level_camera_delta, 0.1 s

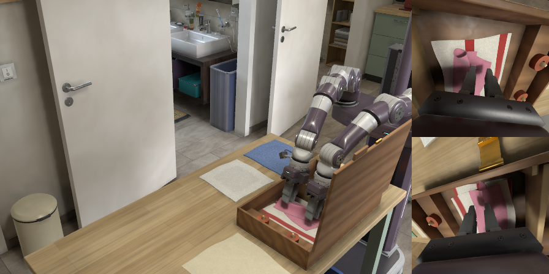R 297 897 1201, -21 96 -17, 77 27 58, 21. L 362 901 1113, -21 96 -17, -76 -27 -59, 23. Base. Camera 953, 0 47 88, 100 0 0

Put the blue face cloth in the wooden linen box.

R503476503498500504510 L503476503497500504509 B500500500
